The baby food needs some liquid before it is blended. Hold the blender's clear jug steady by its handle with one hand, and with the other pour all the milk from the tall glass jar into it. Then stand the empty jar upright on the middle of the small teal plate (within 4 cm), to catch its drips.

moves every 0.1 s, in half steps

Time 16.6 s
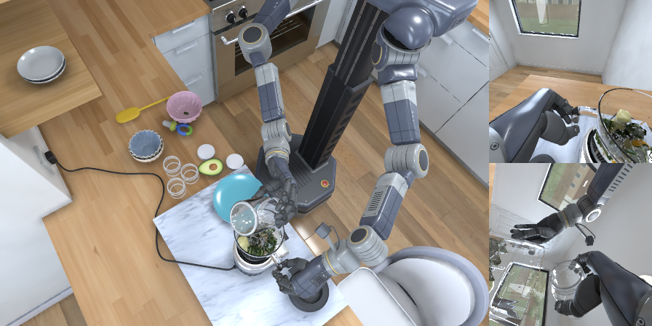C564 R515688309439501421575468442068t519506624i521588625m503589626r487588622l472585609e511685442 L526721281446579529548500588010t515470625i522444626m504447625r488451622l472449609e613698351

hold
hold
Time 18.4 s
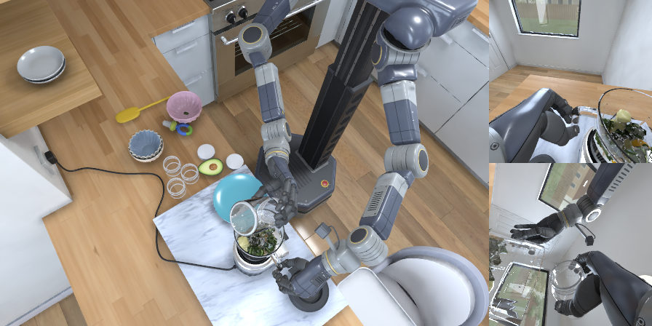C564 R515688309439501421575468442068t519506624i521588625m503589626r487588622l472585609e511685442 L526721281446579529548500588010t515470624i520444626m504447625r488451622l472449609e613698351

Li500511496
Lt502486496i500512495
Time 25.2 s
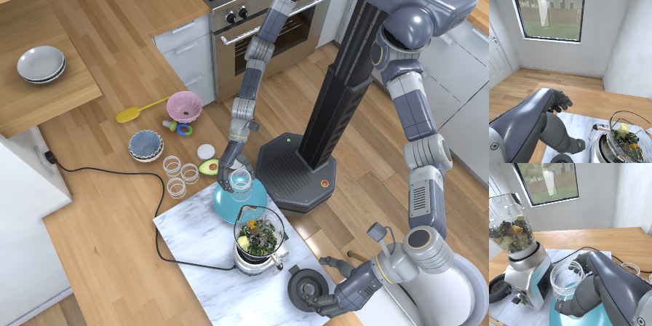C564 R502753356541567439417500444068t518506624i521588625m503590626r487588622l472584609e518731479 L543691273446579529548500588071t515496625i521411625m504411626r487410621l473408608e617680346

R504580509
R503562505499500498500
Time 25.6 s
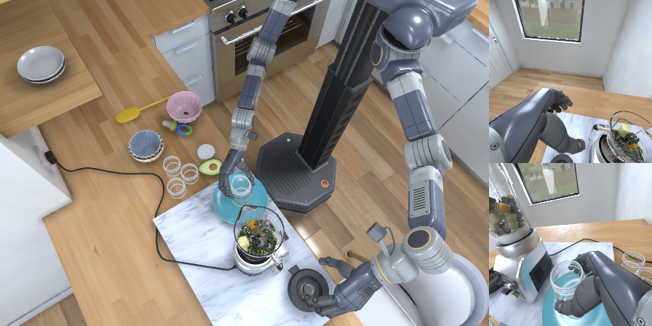C564 R502767356542567438417501444068t518506624i521588625m503590626r487588622l472584609e520732480 L542691273446579529548500588071t515496625i521411625m504411626r487410621l473408608e617680346

R501526504
R501514504
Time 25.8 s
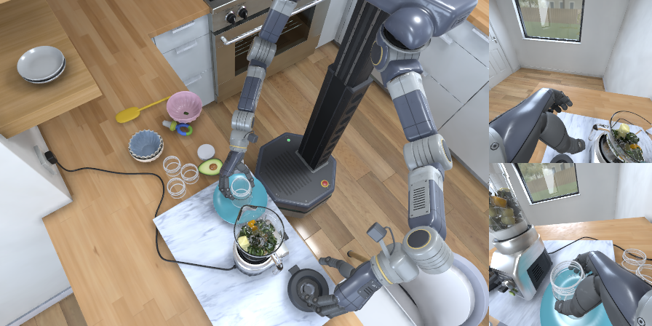C564 R502769356542567438417500444068t518506624i521588625m503590626r487588622l472584609e521732480 L542691273446579529548500588071t515496625i521411625m504411626r487410621l473408608e617680346

hold
hold
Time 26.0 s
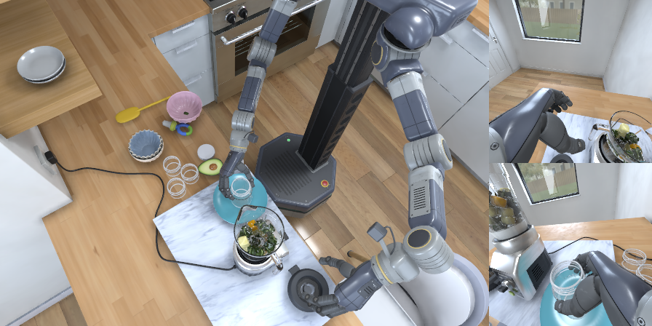C564 R502769356541567438417500444068t519506624i521588625m503590626r487588622l472584609e521732480 L543691273446579529548500588071t515496625i521411625m504411626r487410621l473408608e617680346

hold
hold
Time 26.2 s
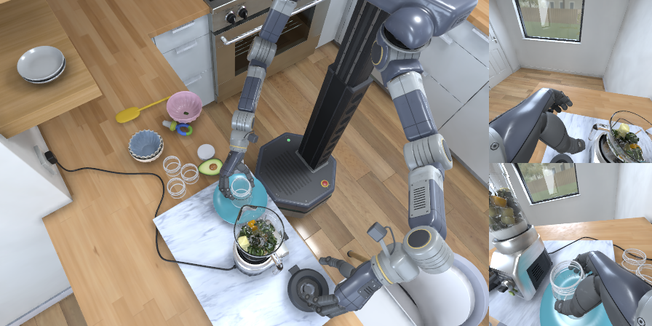C564 R502769356541567438417500444068t519506624i521588625m503590626r487588622l472584609e521732480 L543691273446579529548500588071t515496625i521411625m504411626r487410621l473408608e617680346

hold
hold
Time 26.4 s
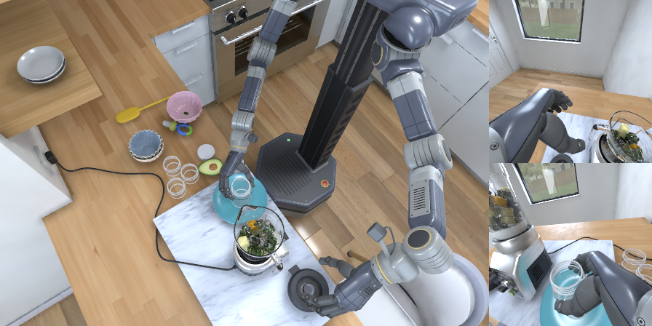C564 R502769356541567438417500444068t519506624i521588625m503590626r487588622l472584609e521732480 L543691273446579529548500588071t515496625i521411625m504411626r487410621l473408608e617680346

hold
hold
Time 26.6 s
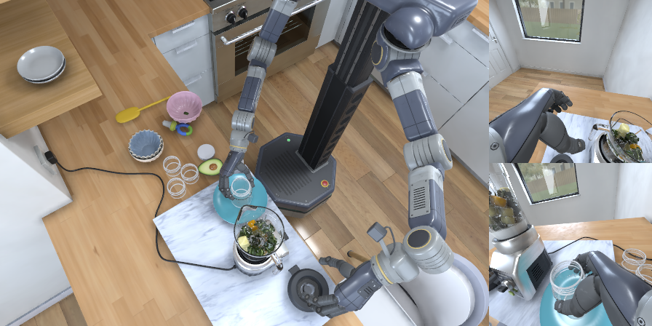C564 R502769356541567438417500444068t519506624i521588625m503590626r487588622l472584609e521732480 L543691273446579529548500588071t515496625i521411625m504411626r487410621l473408608e617680346

hold
hold
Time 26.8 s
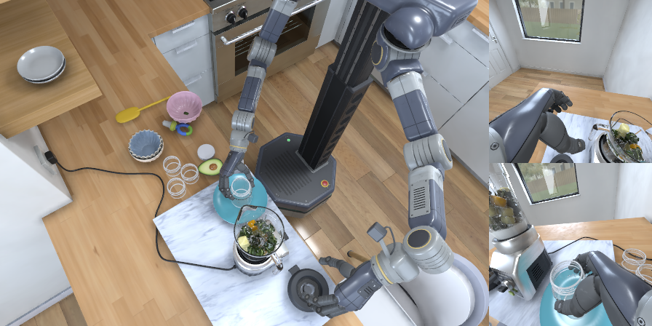C564 R502769356541567438417500444068t519506624i521588625m503590626r487588622l472584609e521732480 L543691273446579529548500588071t515496625i521411625m504411626r487410621l473408608e617680346

hold
hold
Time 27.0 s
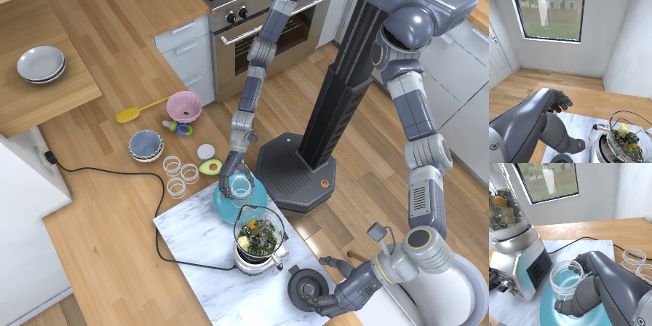C564 R502769356541567438417500444068t519506624i521588625m503590626r487588622l472584609e521732480 L543691273446579529548500588071t515496625i521411625m504411626r487410621l473408608e617680346

hold
hold
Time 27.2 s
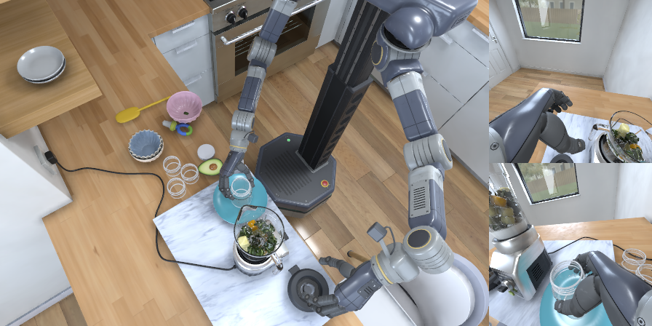C564 R502769356541567438417500444068t519506624i521588625m503590626r487588622l472584609e521732480 L543691273446579529548500588071t515496625i521411625m504411626r487410621l473408608e617680346

hold
hold
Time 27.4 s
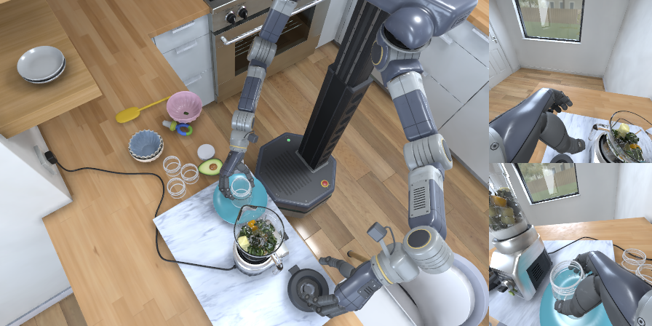C564 R502769356541567438417500444068t519506624i521588625m503590626r487588622l472584609e521732480 L543691273446579529548500588071t515496625i521411625m504411626r487410621l473408608e617680346

hold
Rt499535495i499481499m501489499
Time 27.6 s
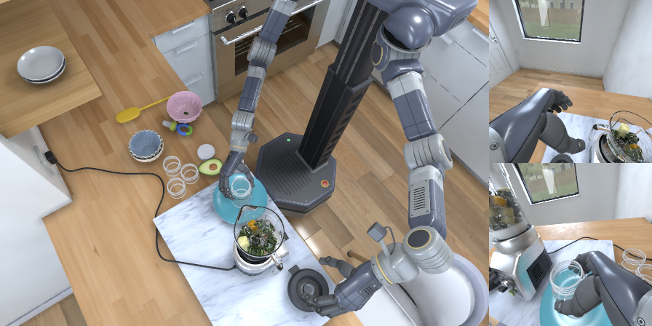C564 R502769356541567438417500444068t519506624i521588625m503590626r487588622l472584609e521732480 L543691273446579529548500588071t515496625i521411625m504411626r487410621l473408608e617680346

hold
hold
